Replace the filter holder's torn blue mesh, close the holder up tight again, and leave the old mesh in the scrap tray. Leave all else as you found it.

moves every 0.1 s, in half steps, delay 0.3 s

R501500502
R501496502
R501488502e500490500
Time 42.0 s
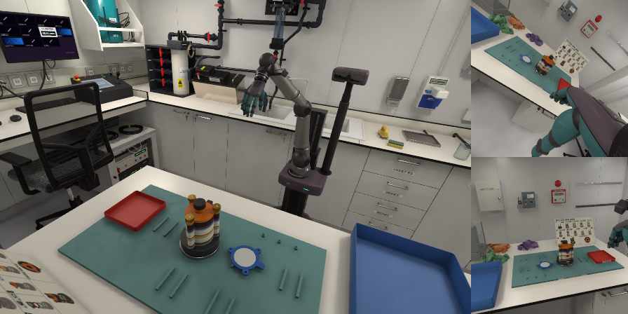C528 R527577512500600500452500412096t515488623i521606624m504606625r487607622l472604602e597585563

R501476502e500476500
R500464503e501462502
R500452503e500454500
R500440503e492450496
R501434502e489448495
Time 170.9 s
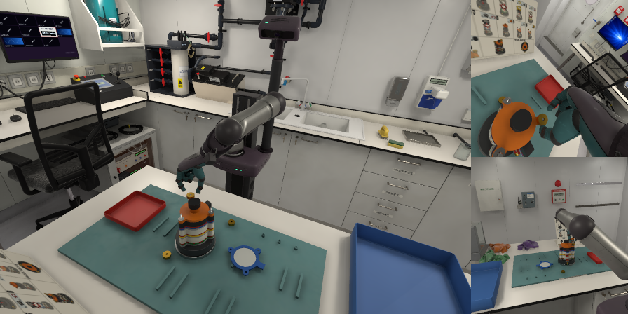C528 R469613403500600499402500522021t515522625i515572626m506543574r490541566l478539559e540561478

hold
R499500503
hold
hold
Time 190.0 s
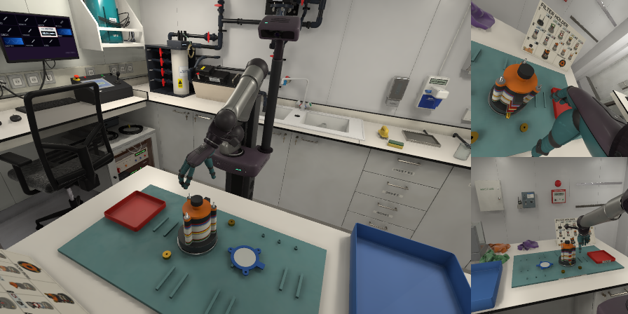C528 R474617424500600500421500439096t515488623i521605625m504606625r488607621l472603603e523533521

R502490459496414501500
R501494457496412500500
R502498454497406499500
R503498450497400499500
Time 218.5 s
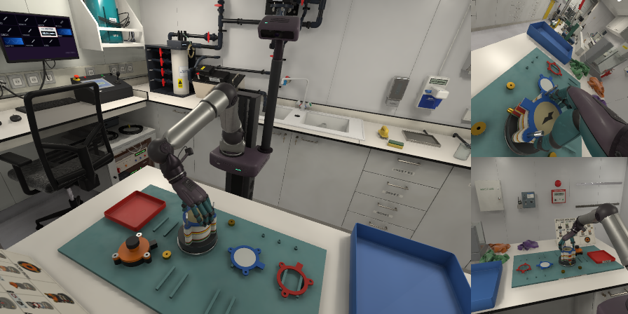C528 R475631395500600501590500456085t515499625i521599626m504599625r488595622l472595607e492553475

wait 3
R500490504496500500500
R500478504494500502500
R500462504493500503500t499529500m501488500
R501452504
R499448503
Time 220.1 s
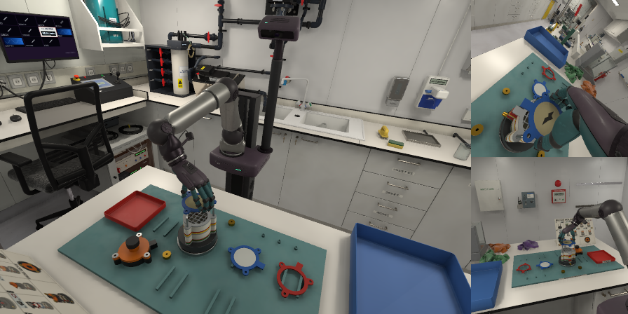C528 R475616395499600497590500456085t514499625i521598626m504598625r488594622l473591608e492549480

hold
hold
hold
R499484503
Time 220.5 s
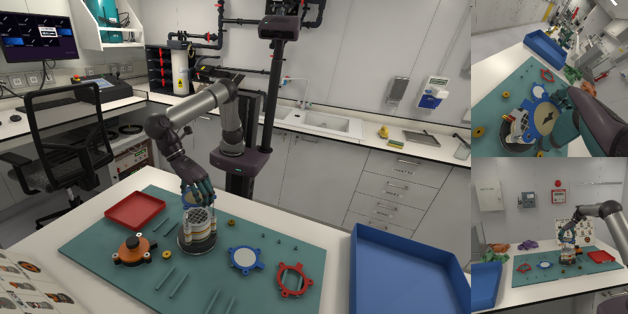C528 R476612394500600500590500456085t514499625i521598626m504598625r487593621l473591608e491549480

R491472505
R461474521e490500502
R423490540t501529500e475502503
R387508557e458504503
R365522568e444510504
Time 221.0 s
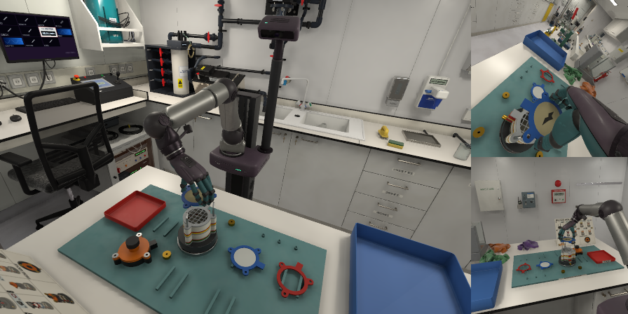C528 R475610395500600500590500456085t514499625i521598626m504598625r487593621l473591608e491549480

R354528572e434516501
R352530573e429524499
R350530573499500498500e424530497
R351532575e418536497
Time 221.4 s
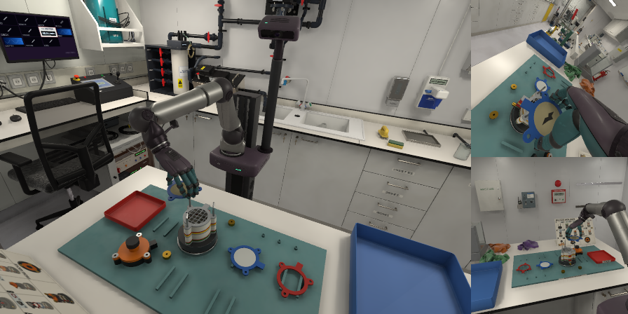C528 R460610402500600500590500456085t514499625i521598626m504598625r487593621l473592608e486549481

R353536575e412544499
R360546572e412552499
R383576559
R414608545
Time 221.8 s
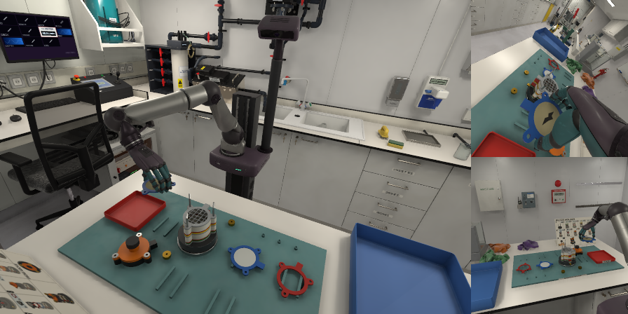C528 R436615414501600500590499456085t514499625i521598626m504598625r487593621l473592608e474553481

R450630527
R478632515
R494608507
R500576504t502528500
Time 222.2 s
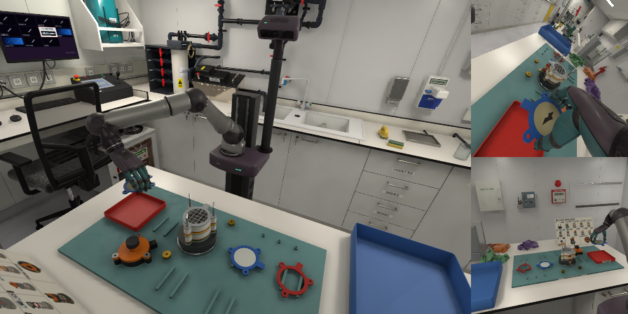C528 R416626424502600499590498456085t514499625i521598626m504598625r487593621l473592608e461562481

R501542502e497518486
hold
hold
Ri499485502r500499500
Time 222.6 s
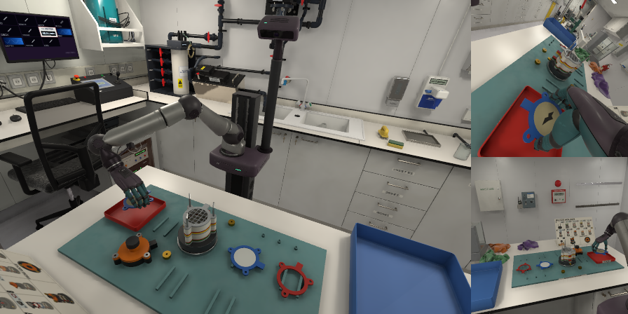C528 R412645425502600500590498456085t515499625i521598626m504598625r487593621l473592608e456568478

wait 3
R503498501
Rt499528500r500498501
R504498500
hold
hold
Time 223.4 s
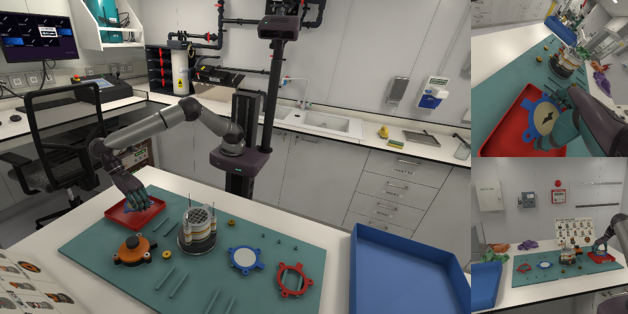C528 R412648425501600500590499456085t516499625i521598626m504598625r487593621l473593608e457569477

hold
R501498502
hold
R497504503
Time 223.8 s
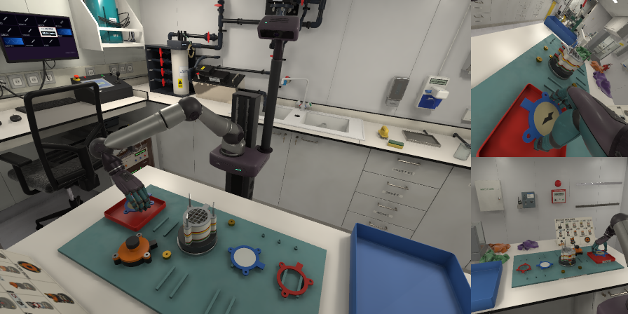C528 R413648425501600500590499456085t515499625i521598626m504598625r487593622l473593608e457569477

R489512506498498501500
R485528506
R485544506
R491550505
R497542503
R499528503
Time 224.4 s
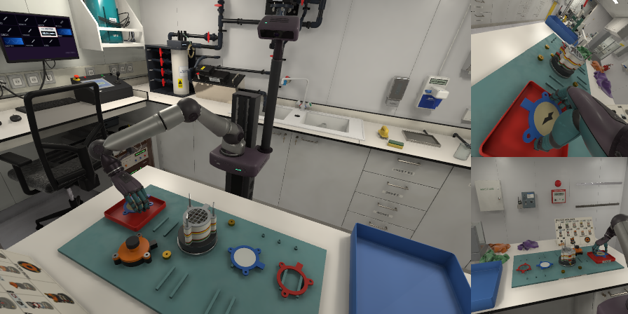C528 R411651426501600499590499457085t515499625i521598626m504598625r487593622l473593608e456570477

hold
hold
R501506502499500498500
hold
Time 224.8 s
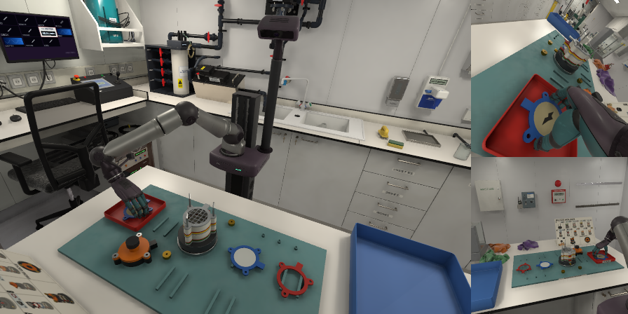C528 R410657426501600499590499457085t515499625i521598626m504598625r487593622l473593608e453573476

hold
Rt499514501i499493501m501494500r501499500l500501500
Rt499500500i500499500m500499500r500501500l500501500
Rt500498500i500502500m500502500r500502500l500502499
Rt500496500i500504500m500504500r500504500l500503499
Rt500497500i500504499m500505500r500505500l500504498
hold
Rt500497499i500501500m500503500
